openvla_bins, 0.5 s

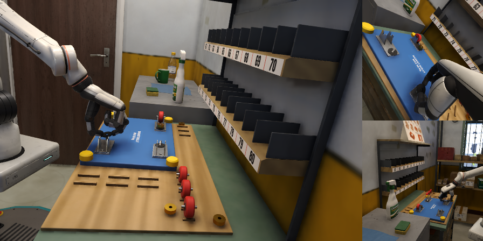R -257 58 904, -5 97 22, 88 -6 46, 13, tips 25 42 155, 25 89 157, 9 64 89, -14 61 79, -31 59 72. Base. Camera 423, 12 -94 -31

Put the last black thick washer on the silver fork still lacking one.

128 133 130 129 128 128 0 128 128 128 128 128 128 128 128 128 128 128 128 128 128 128 128 128 128
